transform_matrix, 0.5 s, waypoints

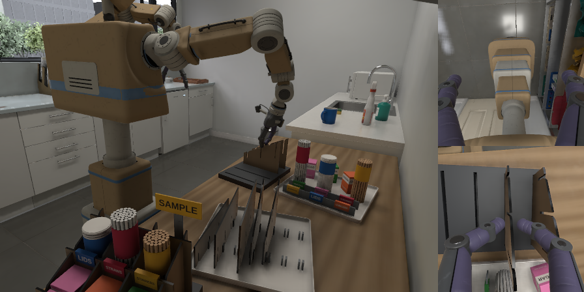R 329 -495 975, 16 31 -94, 98 -16 11, 15, tips 0 -16 146, 0 15 147. L 348 -5 1175, 0 0 -100, 0 -100 0, 126, tips 0 75 146, 0 -74 147. Base. Camera -652 -870 1309, 81 49 -32, 52 -85 3
right matrix: 0.118 0.981 0.156 0.329 0.938 -0.162 0.307 -0.495 0.326 0.110 -0.939 0.975; gripper: 0.015; thumb: 0.000 -0.016 0.146; index: 0.000 0.015 0.147
left matrix: 1.000 0.000 -0.002 0.348 0.000 -1.000 0.002 -0.005 -0.002 -0.002 -1.000 1.175; gripper: 0.126; thumb: 0.000 0.075 0.146; index: 0.000 -0.074 0.147
base: 0.000 0.000 0.000

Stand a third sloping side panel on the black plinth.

right matrix: -0.253 0.964 0.078 0.260 0.936 0.223 0.271 -0.523 0.244 0.142 -0.959 1.015
